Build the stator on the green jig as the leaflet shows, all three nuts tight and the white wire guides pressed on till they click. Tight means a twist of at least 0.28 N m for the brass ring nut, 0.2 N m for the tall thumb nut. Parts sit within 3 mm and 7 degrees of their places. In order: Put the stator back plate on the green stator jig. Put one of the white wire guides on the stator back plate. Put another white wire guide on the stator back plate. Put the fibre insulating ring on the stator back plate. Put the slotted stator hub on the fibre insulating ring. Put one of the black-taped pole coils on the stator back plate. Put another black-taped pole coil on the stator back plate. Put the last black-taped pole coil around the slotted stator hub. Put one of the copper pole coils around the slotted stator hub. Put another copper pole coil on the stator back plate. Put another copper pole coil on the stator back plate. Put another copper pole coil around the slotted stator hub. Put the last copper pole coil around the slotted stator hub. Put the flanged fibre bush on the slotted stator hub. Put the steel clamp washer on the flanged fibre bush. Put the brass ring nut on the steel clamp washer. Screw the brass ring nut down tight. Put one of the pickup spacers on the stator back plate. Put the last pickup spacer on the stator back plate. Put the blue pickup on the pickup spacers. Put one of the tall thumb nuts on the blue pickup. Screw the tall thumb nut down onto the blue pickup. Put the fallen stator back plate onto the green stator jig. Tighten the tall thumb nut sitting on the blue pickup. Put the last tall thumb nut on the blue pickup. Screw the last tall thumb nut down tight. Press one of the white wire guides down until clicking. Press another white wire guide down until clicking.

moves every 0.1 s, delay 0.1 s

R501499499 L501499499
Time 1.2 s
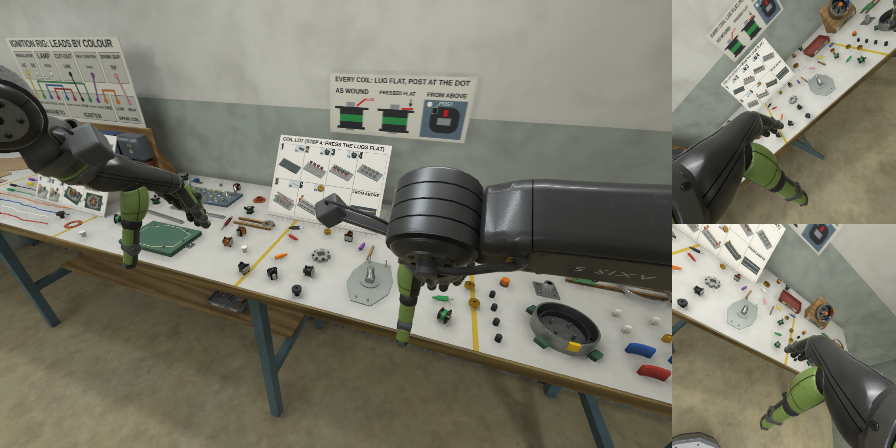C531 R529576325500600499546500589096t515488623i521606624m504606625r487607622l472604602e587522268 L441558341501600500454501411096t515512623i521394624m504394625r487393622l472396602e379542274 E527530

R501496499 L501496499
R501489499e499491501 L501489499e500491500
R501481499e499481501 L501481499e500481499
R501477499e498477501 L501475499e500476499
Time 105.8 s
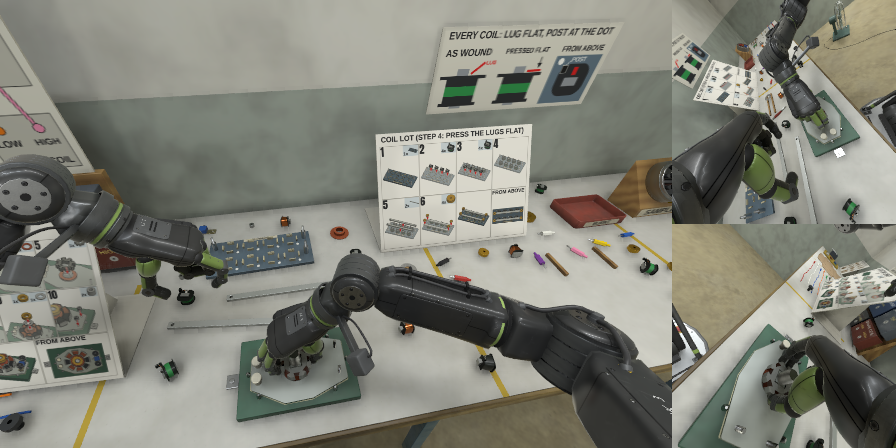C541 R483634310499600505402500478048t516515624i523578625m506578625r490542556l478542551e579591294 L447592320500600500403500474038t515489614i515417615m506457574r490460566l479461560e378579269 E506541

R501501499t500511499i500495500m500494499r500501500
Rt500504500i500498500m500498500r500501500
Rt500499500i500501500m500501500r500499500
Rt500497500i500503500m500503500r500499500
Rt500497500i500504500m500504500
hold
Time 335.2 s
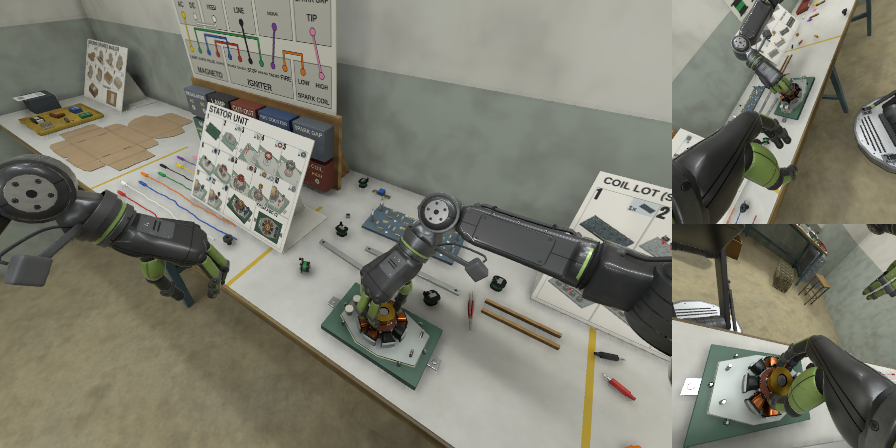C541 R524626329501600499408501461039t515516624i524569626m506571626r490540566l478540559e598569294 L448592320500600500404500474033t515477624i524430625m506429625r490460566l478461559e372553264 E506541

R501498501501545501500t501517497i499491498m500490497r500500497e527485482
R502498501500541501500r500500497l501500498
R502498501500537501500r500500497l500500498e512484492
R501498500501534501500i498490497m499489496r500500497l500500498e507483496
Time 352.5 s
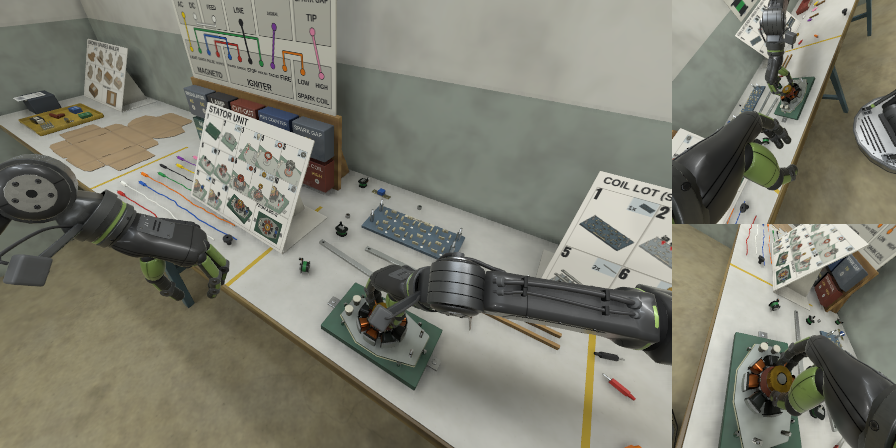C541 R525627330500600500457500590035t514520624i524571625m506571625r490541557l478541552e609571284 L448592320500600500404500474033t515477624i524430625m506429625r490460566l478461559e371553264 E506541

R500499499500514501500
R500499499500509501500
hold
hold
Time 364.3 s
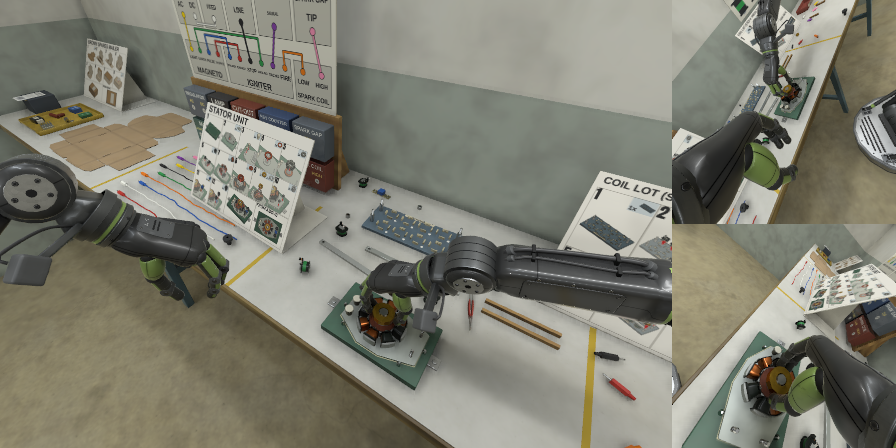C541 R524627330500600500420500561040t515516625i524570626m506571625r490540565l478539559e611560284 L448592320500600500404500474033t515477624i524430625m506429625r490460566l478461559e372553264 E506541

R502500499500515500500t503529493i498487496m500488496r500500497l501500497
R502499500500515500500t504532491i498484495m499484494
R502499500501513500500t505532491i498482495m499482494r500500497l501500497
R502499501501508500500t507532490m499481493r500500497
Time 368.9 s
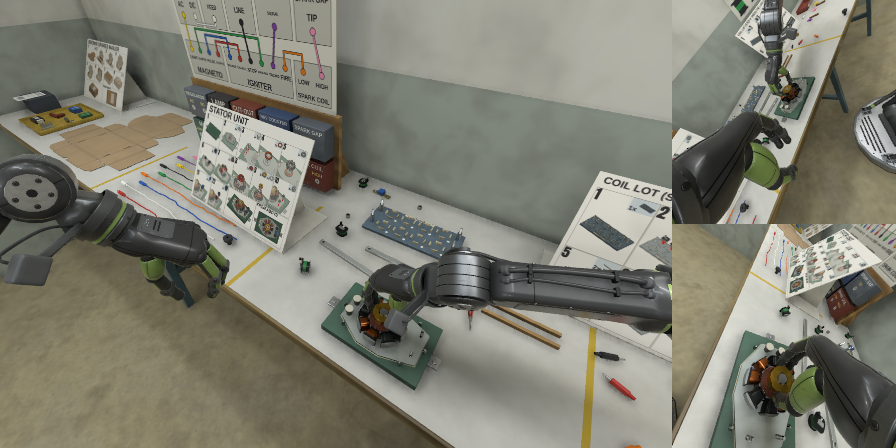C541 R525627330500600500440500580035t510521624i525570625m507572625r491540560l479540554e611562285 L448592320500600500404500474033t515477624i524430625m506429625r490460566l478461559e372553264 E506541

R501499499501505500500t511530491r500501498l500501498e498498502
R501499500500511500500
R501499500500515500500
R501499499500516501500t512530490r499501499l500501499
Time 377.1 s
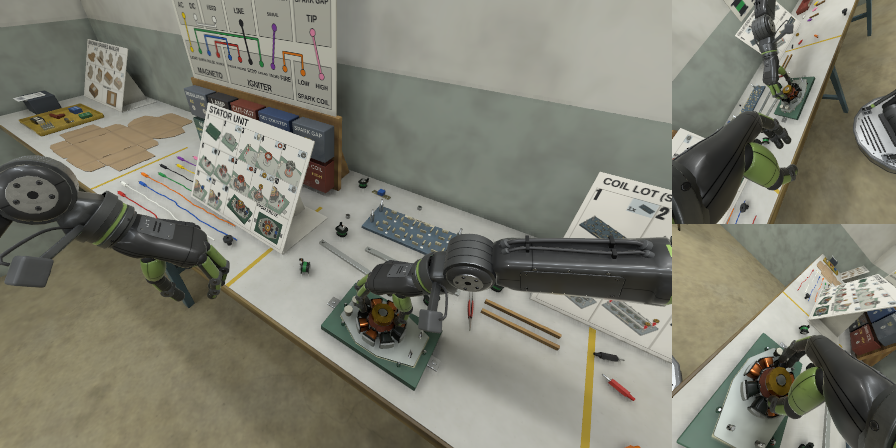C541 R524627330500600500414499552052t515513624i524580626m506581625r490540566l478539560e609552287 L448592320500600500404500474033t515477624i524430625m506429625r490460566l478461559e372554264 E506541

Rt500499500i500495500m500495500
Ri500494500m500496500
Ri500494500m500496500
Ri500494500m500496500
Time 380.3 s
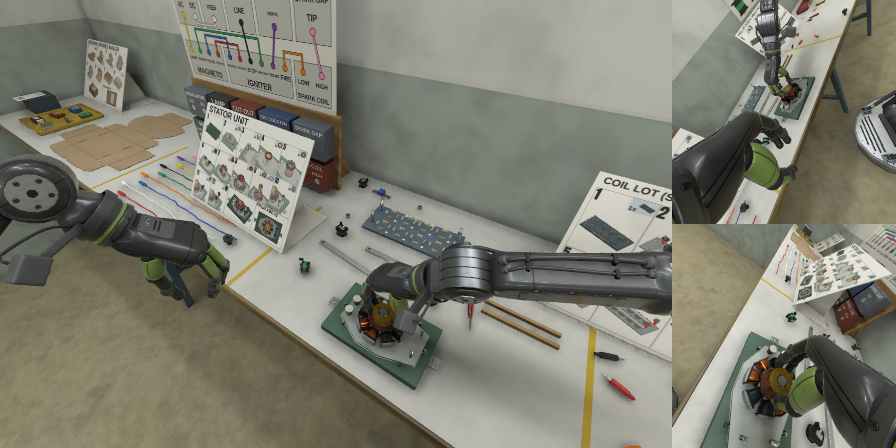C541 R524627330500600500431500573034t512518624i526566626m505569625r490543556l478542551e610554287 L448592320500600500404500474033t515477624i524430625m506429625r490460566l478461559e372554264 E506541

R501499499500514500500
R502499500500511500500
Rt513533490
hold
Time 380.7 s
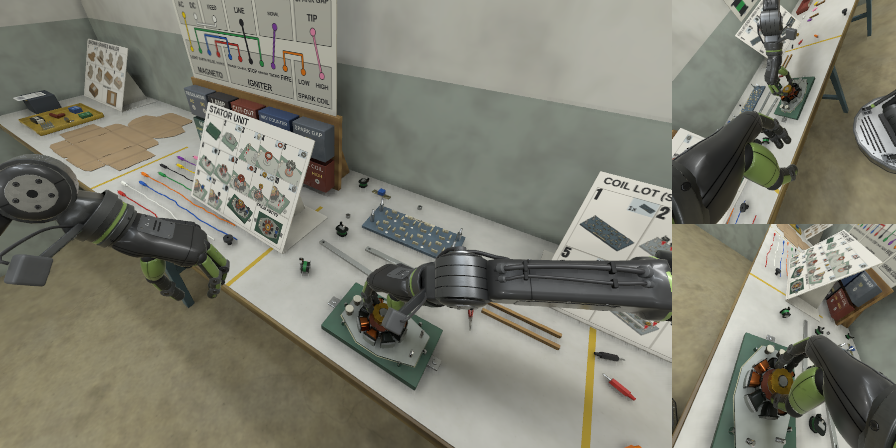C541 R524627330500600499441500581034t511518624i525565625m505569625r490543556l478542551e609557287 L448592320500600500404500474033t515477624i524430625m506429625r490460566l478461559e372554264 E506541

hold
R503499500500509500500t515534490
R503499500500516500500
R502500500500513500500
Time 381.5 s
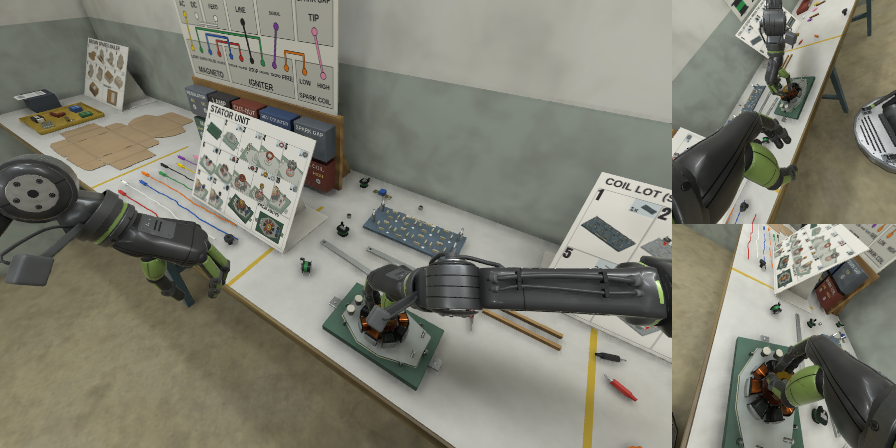C541 R524627330499600500454499589009t531538620i523559624m505566624r490543556l478542551e609559288 L448592320500600500404500474033t515477624i524430625m506429625r490460566l478461559e373554264 E506541

Rt490508497i498491496m501489495
Rt489497501i499502499m501498498r500499502l500500501
Rt487481504i501515501m501509500r500498506l501498506
Rt487476505i501519502m501514501r500498506l501498505
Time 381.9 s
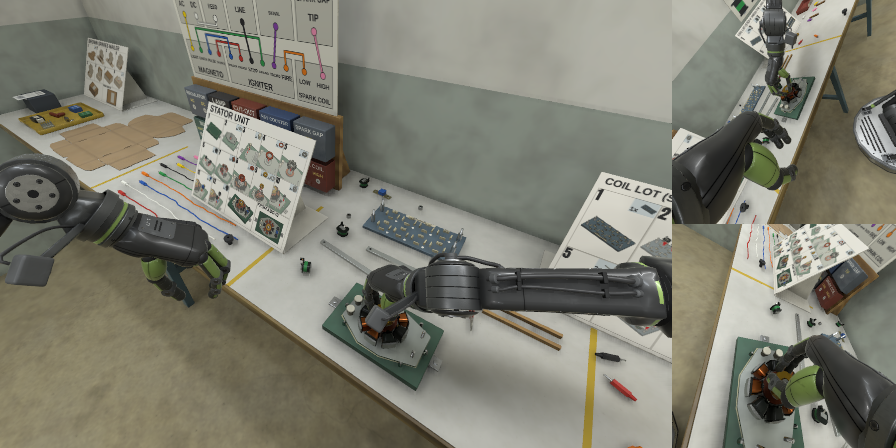C541 R524626330499600500454499589013t531538620i523562624m505569625r490542557l478541552e608560288 L448592320500600500403500474033t515477624i524430625m506429625r490460566l478461559e373554265 E506541

Rt485474504i500519501m501514501l500499503
Rt483477501i499510500m500508500r500500502l500500502
Rt491490500i500503500m500502500r500500502
Rt498500500r500500502l500500502
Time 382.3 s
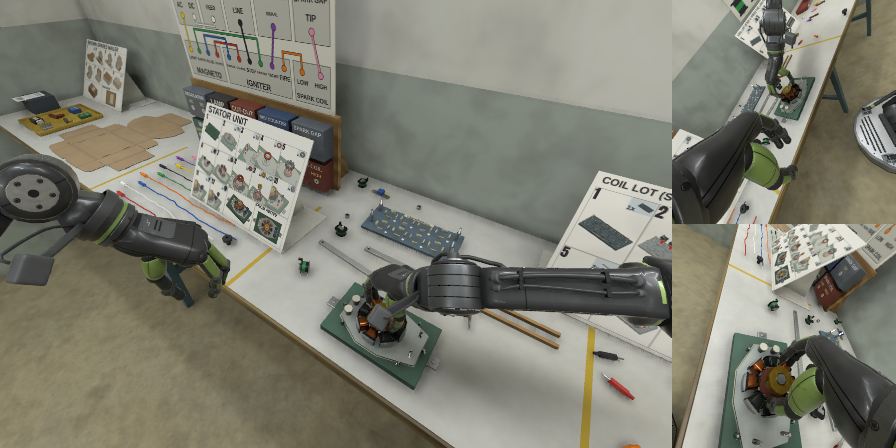C541 R524627331500600500455500589060t514508624i523583625m506583625r490541563l478540557e608559288 L448592320500600500404500474033t515477624i524430625m506429625r490460566l478461559e371554265 E506541

Rt502505500r500500502l500500502
Rr500500502
hold
Rr500499501
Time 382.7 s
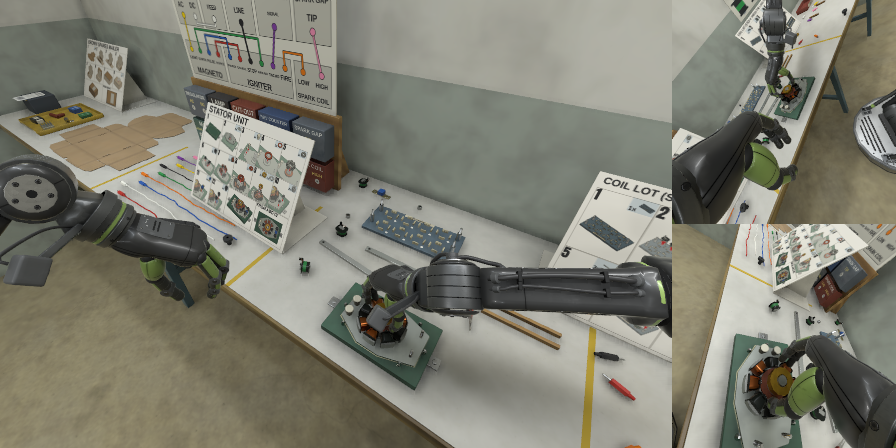C541 R524627331500600500455500589057t515511624i524582626m506583626r490541566l478540559e608559288 L448592320500600500404500474033t515477624i524430625m506429625r490460566l478461559e372554264 E506541

hold
R501498499
R501496499
R501493499
R501490499
R501484499e501489500
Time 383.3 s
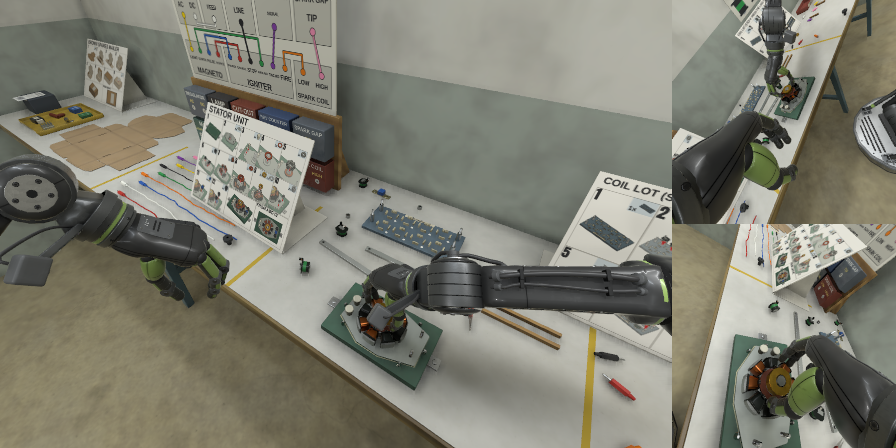C541 R524625330500600500455500589056t515511624i524582626m506583626r490540566l478540559e608559288 L448592320500600500404500474033t515477624i524430625m506429625r490460566l478461559e372554264 E506541

R502477500e501482500
R509473505500501500500t500510501i500491500m500490500
R522474513500503500500t500512501i500488500m500488500
R534479521500503500500t500511500i500487500m500487500
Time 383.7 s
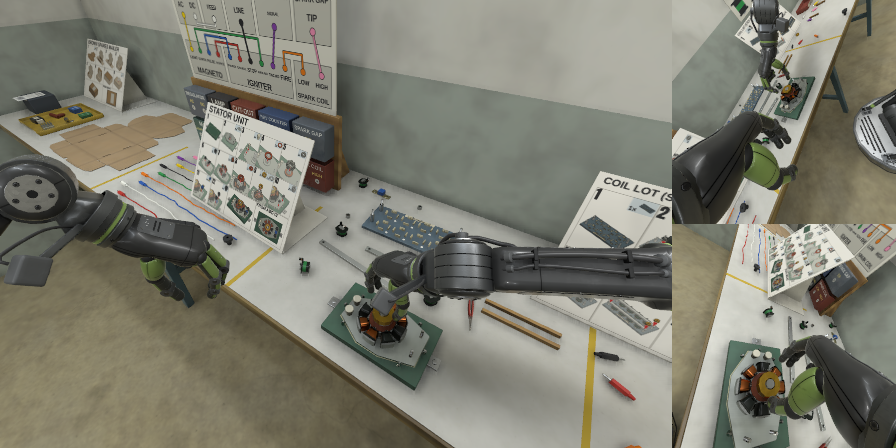C541 R526617332500600500455500590051t515513624i524580626m506580626r490540566l478540559e609552287 L448592320500600500404500474033t515477624i524430625m506429625r490460566l478461559e372554264 E506541

R540488525500503500500t500504500i500493500m500494500
R542494526500503500500t500504500m500497500
R542496527500503500500t500501499i499498499m500498499
R542496527500503500500t501507499i499496499m500496499r500500499l501500499
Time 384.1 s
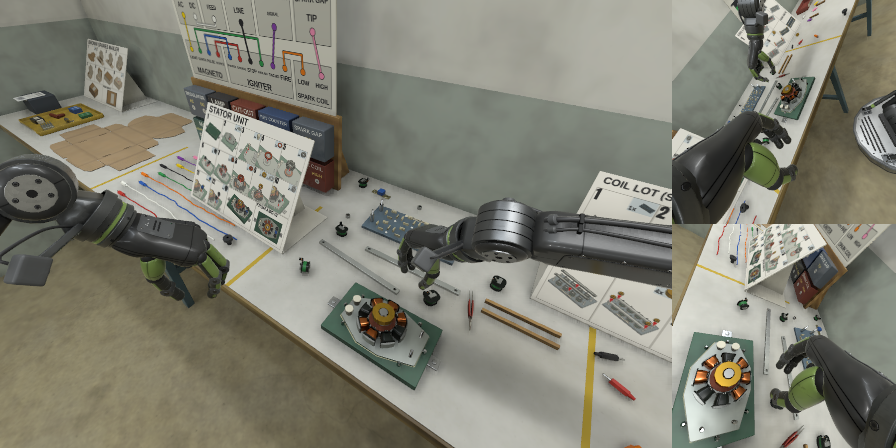C541 R542611342500600500460500592029t515523625i524568626m506568626r490540566l478540559e616549280 L448592320500600500404500474033t515477624i524430625m506429625r490460566l478461559e371554264 E506541

R542497526501503500500t500502500i499500500m500499500r499500500l501499500e506497492
R542497526501504500500i500501500m500501500r500500501
R541497526500504500500r500500501l500500501
R541497526500503500500t500499500m500501500
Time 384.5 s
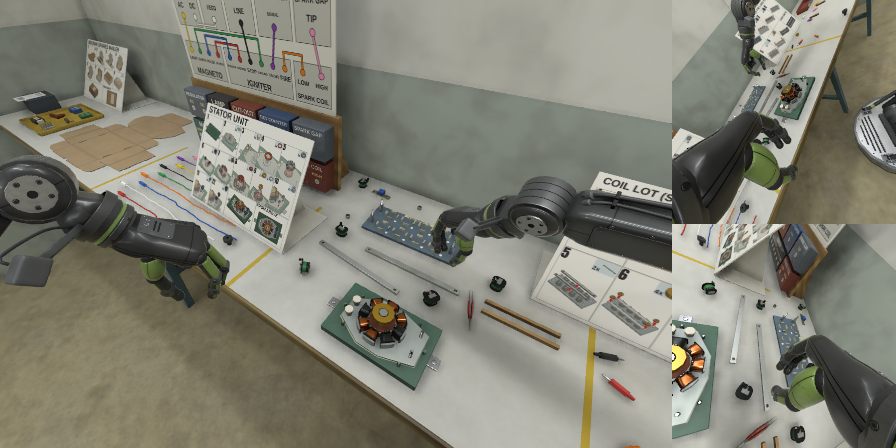C541 R560610354500600500464500593024t515527624i523566625m506566625r490540566l479539559e620548275 L448592320500600500404500474033t515477624i524430625m506429625r490460566l478461559e371554264 E506541

R541497526501503500500
R542497527501503500500
R541496526500503499500
R539497524500503499500
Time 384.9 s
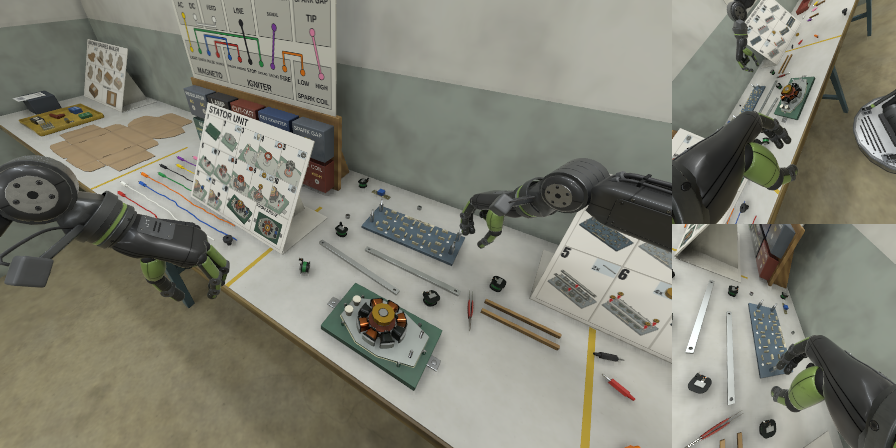C541 R578609366499600500469500595026t515526624i523567625m506567625r490540567l479539560e619550276 L448592320500600500404500474033t515477624i524430625m506429625r490460566l478461559e371554264 E506541

R531497520501503500500
R523498514
R511499506
hold
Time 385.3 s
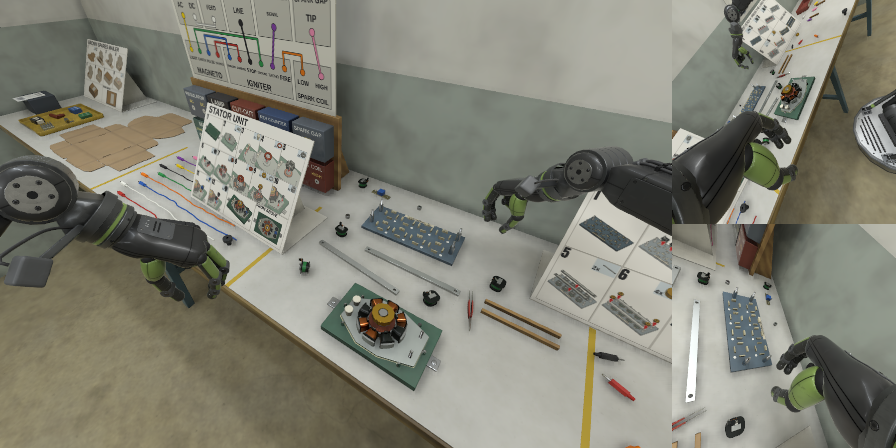C541 R592608376499600500472500596026t515526624i523567625m506567625r490540567l479539560e616552279 L448592320500600500404500474033t515477624i524430625m506429625r490460566l478461559e371554264 E506541

hold
hold
R500498499
hold
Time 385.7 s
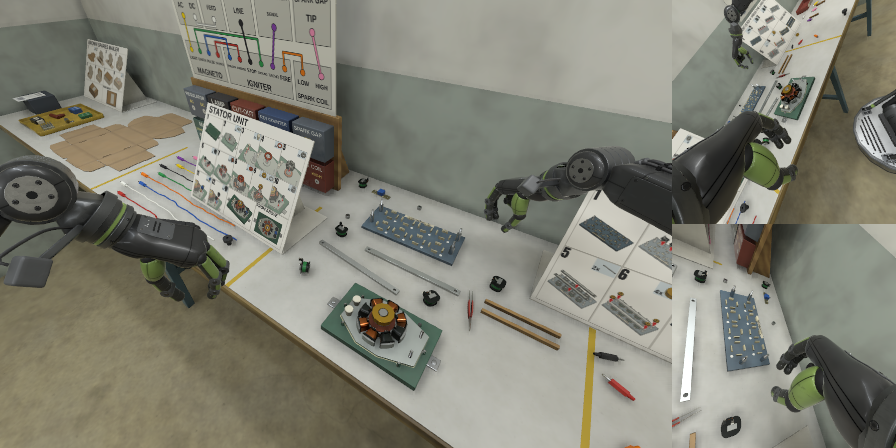C541 R593608376500600500472500596026t515526624i523567625m506567625r490540567l479539560e616553279 L448592320500600500404500474033t515477624i524430625m506429625r490460566l478461559e371554264 E506541

R499498499
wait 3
Rt500497501i500504502m500498499
Rt500487502i499516503m499487490
Rt500474501i496527501m499479473
Rt501471499i495529498m500480462
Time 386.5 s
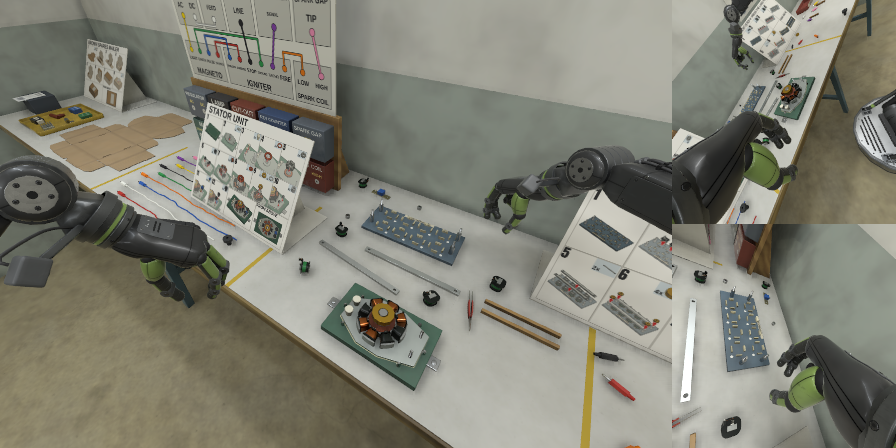C541 R593608376500600500472500596035t515518626i523578628m506557618r490540567l479539560e616552279 L448592320500600500404500474033t515477624i524430625m506429625r490460566l478461559e371554264 E506541

Rt500475497i494522496m501493466
Ri495511497m501498482
Rm500498493
Rm500499495
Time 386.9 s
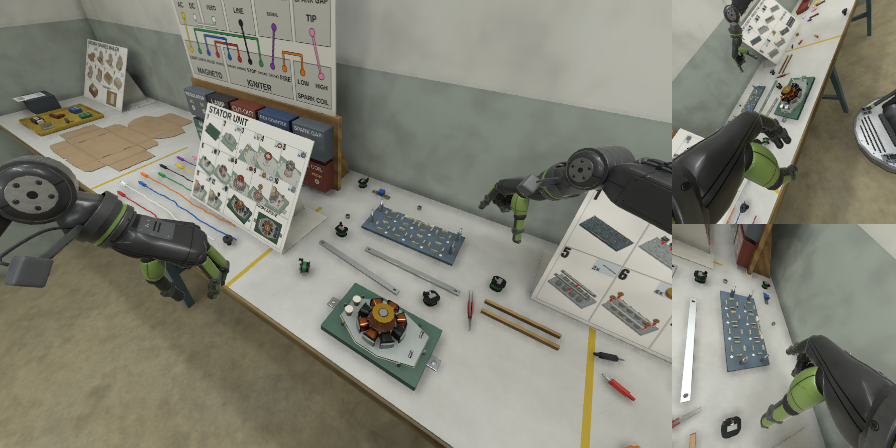C541 R593608376500600500472500596070t515489623i516605624m506544579r490540567l479539560e616552279 L448592320500600500404500474033t515477624i524430625m506429625r490460566l478461559e371554264 E506541

hold
B504502500
B513507500
B524513501
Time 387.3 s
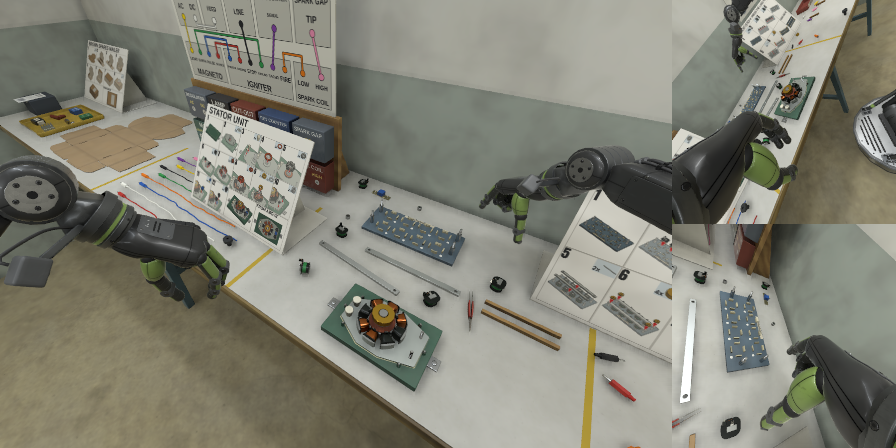C541 R593608377500600501472499596072t515488623i515605624m506543574r490540567l479539560e616553280 L448592320500600500404500474033t515477624i524430625m506429625r490460566l478461559e371554265 E506541

B534519501
B542523501
B548526501
B552527501
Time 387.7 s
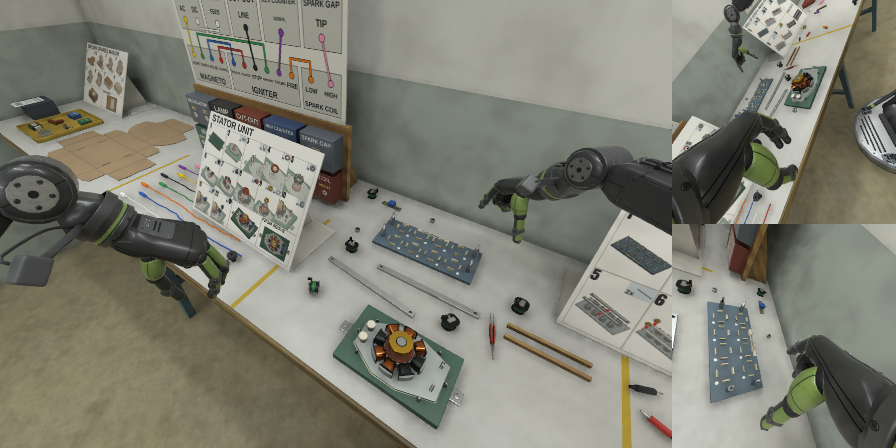C541 R592608377500600500472500596072t515488623i515605624m506543574r490540567l479539560e617553277 L447592320500600500404500474033t515477624i524430625m506429625r490460566l478461559e372554262 E506541

B553528501
B551528502
B546525502
B541522501
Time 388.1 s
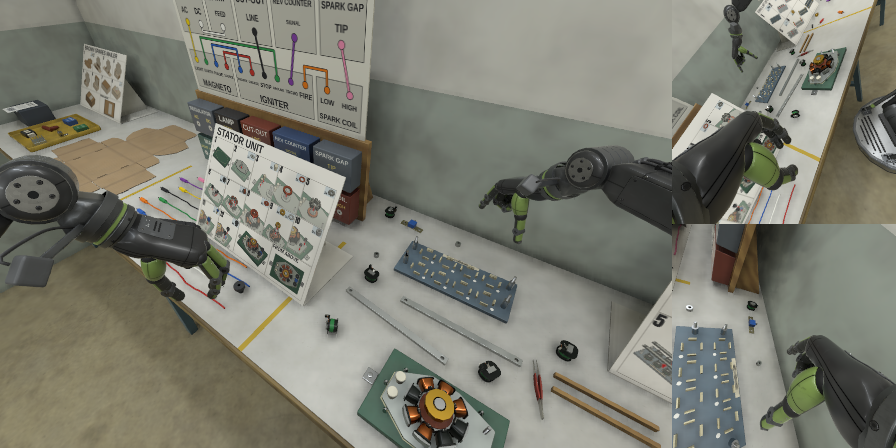C541 R593609376500600500472500596072t515488623i515606624m506543574r490540567l479539560e618552276 L448592319500600500403500474033t515477624i524430625m506429625r490460566l478461559e373554261 E506541

B533518500
R503498496500501500500 B524513500
B513507500
hold
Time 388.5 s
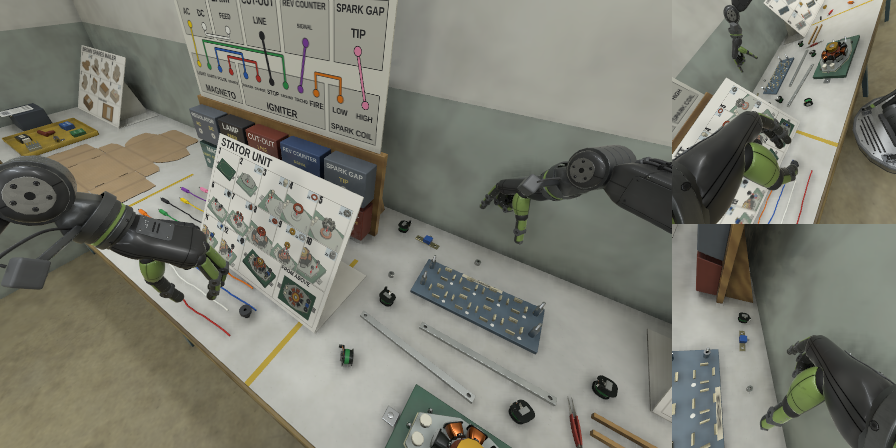C542 R593608375500600500473501596072t515488623i515606624m506543574r490540567l479539560e618552276 L448592319500600500403500474033t515477624i524430625m506429625r490460566l478461559e372553261 E506541

hold
hold
hold
hold
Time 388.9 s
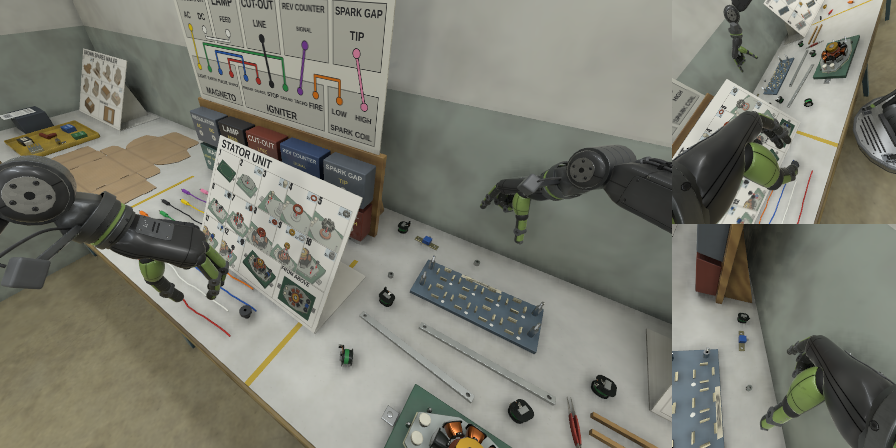C541 R593608376500600500473500596072t515488623i515606624m506543574r490540567l479539560e616552280 L448592320500600500404500474033t515477624i524430625m506429625r490460566l478461559e371554264 E506541

hold
hold
hold
hold
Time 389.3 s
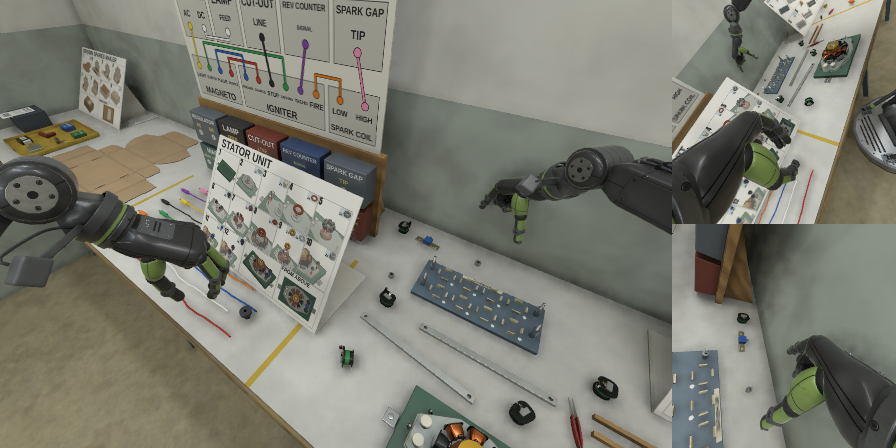C541 R593608376500600500473500596072t515488623i515606624m506543574r490540567l479539560e616552279 L448592319500600500404500474033t515477624i524430625m506429625r490460566l478461559e371554264 E506541

hold
hold
R500522499t500515501i500485501
R500545498t500516501i500483500
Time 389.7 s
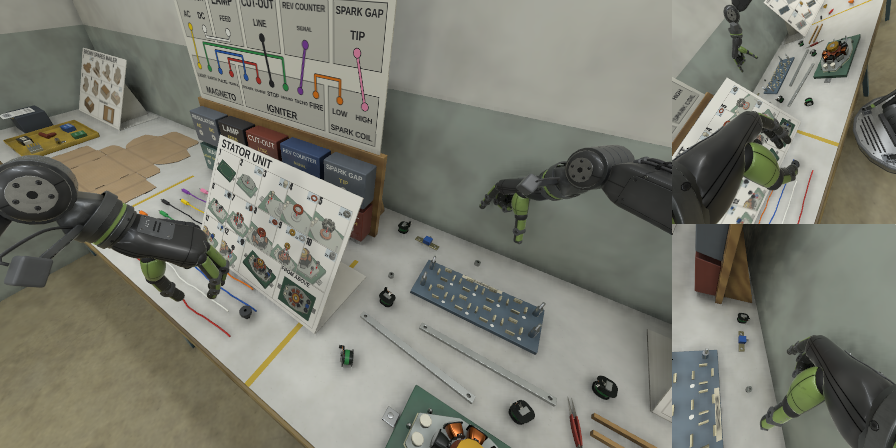C541 R593609376500600500473500596070t515488623i515604624m506543574r490540567l479539560e616552279 L448592320500600500404500474033t515477624i524430625m506429625r490460566l478461559e371554264 E506541

R501554498t500513498i500486495
R501548498t500509492i501487482
R500529498t501512484i501489484
R500509498t501510485i501491490
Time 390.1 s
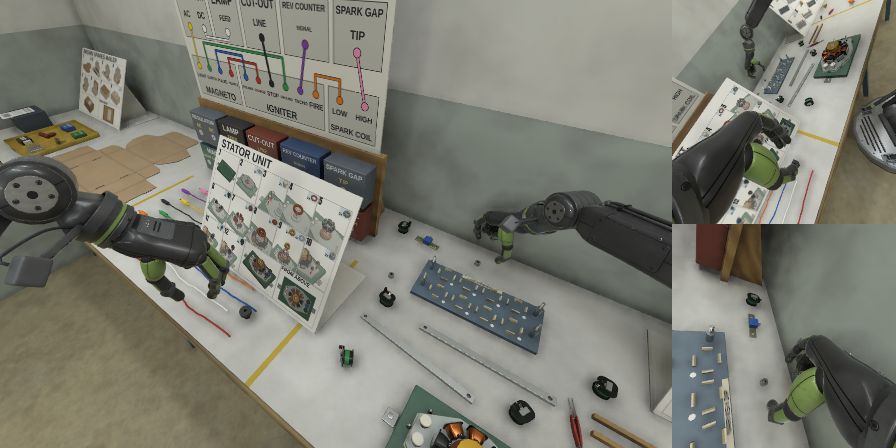C541 R593631375500600499473501596038t515508619i516579612m506543574r490540567l479539560e614562280 L448592320500600500404500474033t515477624i524430625m506429625r490460566l478461559e371554264 E506541

Rt501511490i501490498e499497502
Rt501510497i501495500
Rt501505499i501495500
Rt500502500
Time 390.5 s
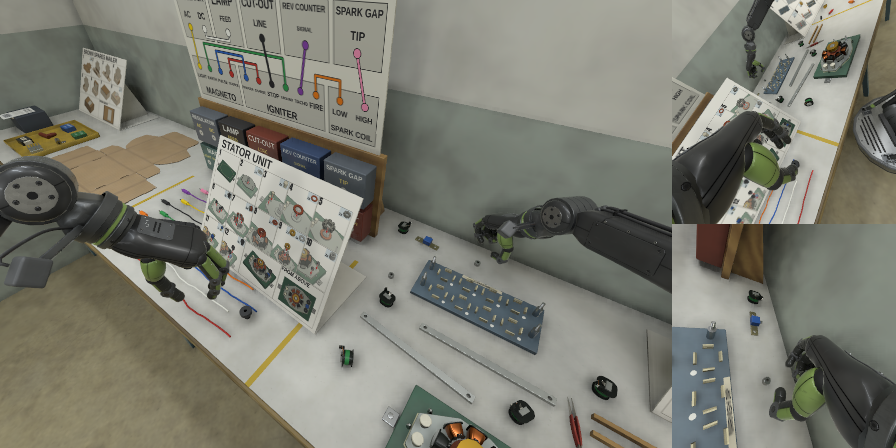C541 R593632375500600500473500596019t517522607i517570607m506543574r490540567l479539560e614563281 L448592320500600500404500474033t515477624i524430625m506429625r490460566l478461559e371554264 E506541

hold
Rt500502500
Rt500500499i500498500r500500499
R499505499t501502500i500499500
R497517500t500502499i500498499l500500499
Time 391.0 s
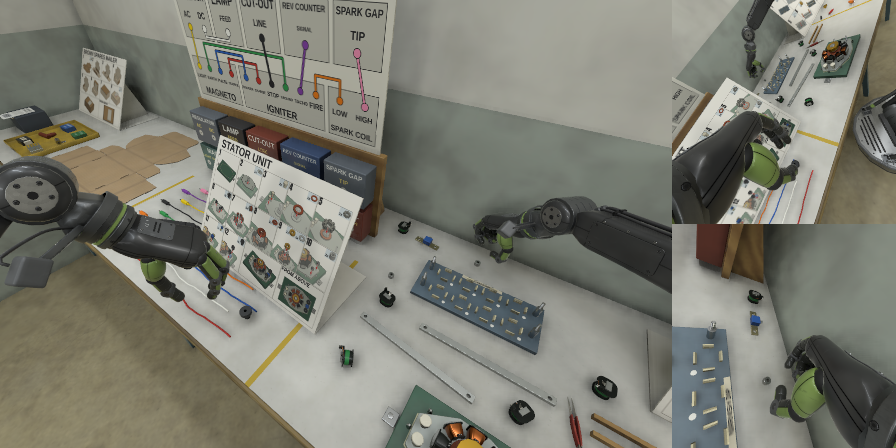C541 R593632375500600500473500596016t517524606i518567607m506543574r490540566l479539560e614563281 L448592320500600500404500474033t515477624i524430625m506429625r490460566l478461559e371554264 E506541

R496525501t500502500i499501500
R498524500
R500518500i500501501
R501513499l500500501
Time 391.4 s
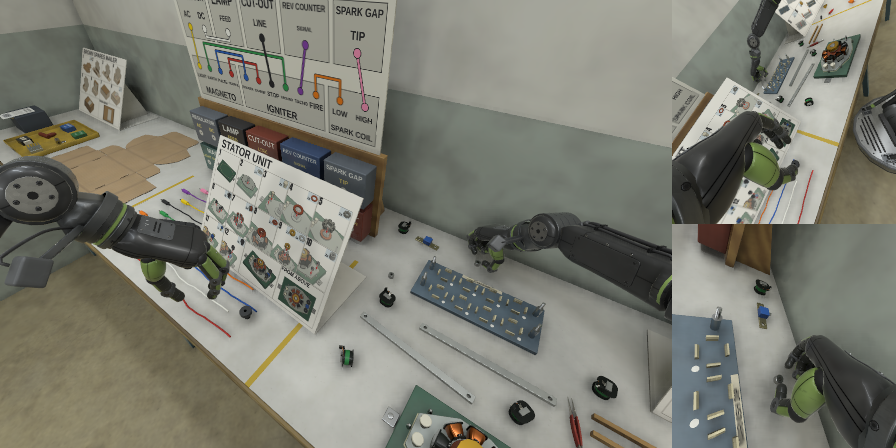C541 R592642376500600500473500596014t517526606i517568607m506543574r490540566l478539559e611568282 L448592320500600500404500474033t515477624i524430625m506429625r490460566l478461559e371554264 E506541

R500509499
R500506499
R499504499
hold
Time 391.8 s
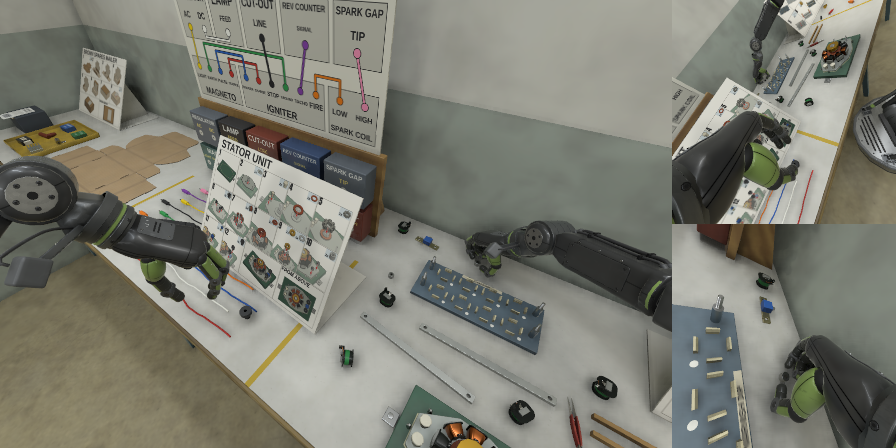C541 R592646376500600500473500596014t517526606i517567607m506543574r490540566l478539560e610571283 L448592320500600500404500474033t515477624i524430625m506429625r490460566l478461559e371554264 E506541

R500502498
Rt500500501
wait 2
R500501498i499501501
Rt501505500i500496500
hold
Ri501495500
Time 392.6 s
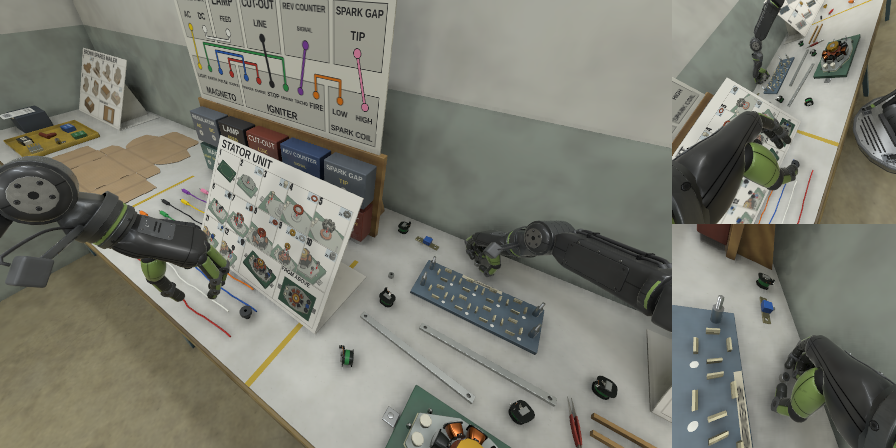C541 R592646376500600500473500596010t517529606i517566607m506543574r490540566l478539560e610571283 L448592320500600500404500474033t515477624i524430625m506429625r490460566l478461559e371554264 E506541

Ri500496500
Ri500496501
Rt500502501i500496501
Rt500503500i501496500
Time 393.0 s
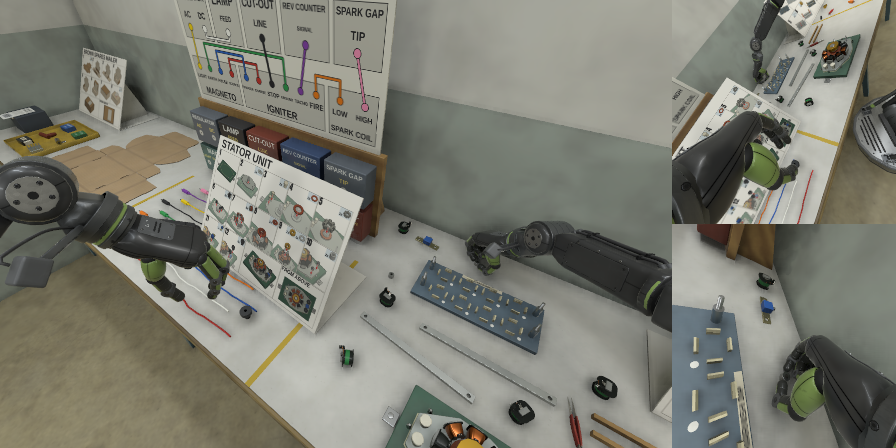C541 R592646376500600500473500596005t518532606i518561608m506543574r490540566l478539560e610571283 L448592320500600500404500474033t515477624i524430625m506429625r490460566l478461559e371554264 E506541

Rt500504500i501495500
R501501498t500499500i500499500
Rt500501499i500498499m500500498r500500499l501500498
Rt500503498i500497498m500500497r500500497
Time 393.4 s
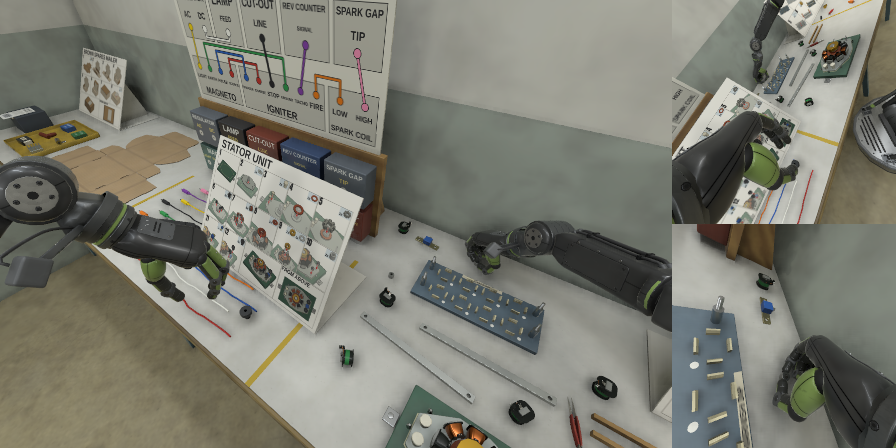C541 R592646376500600500473500596003t517533606i519558608m506543574r490540566l478539560e610571283 L448592320500600500404500474033t515477624i524430625m506429625r490460566l478461559e371554264 E506541

Rm500500497l501500497
Rt501503499i501497499m500500497r500500497
Rm500500497r500500497l501500498
Rm500500497r500500497l500500498
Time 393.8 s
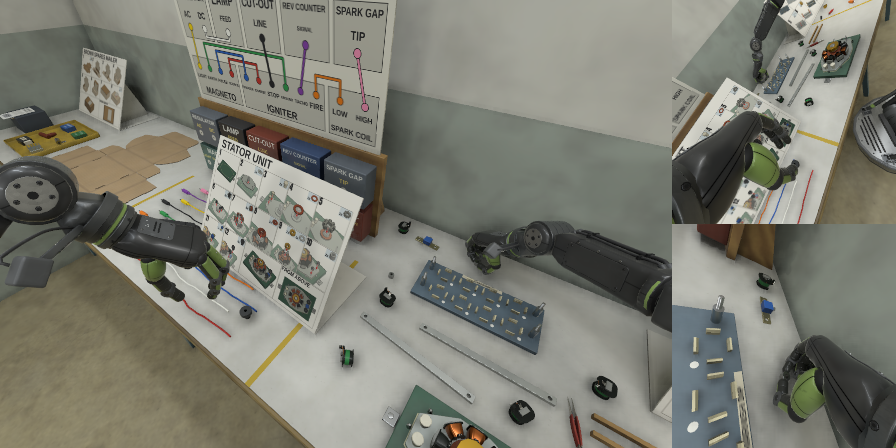C541 R592646376500600500473500596002t518534606i519558607m506543570r490540562l479539557e610571283 L448592320500600500404500474033t515477624i524430625m506429625r490460566l478461559e371554264 E506541

hold
Rt500503499m500500497r500501498l500500498
R500498498
R500494498
R501485499i500496499m500501499r500501499l500501499
